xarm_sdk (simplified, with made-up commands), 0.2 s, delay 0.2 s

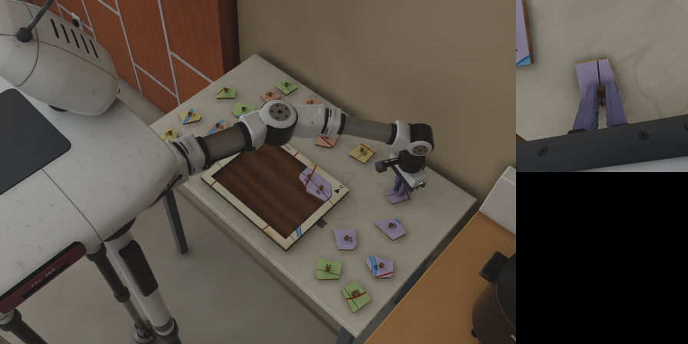R 836 -341 23, 0 0 -100, 35 94 0, 11. Base. Camera -13 -636 1223, 41 42 -81, 71 -71 -1
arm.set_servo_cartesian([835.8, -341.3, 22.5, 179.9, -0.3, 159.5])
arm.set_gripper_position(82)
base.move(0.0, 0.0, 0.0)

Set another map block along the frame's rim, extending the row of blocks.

arm.set_servo_cartesian([832.2, -333.5, 48.8, 179.8, -0.3, 162.9])
arm.set_gripper_position(0)
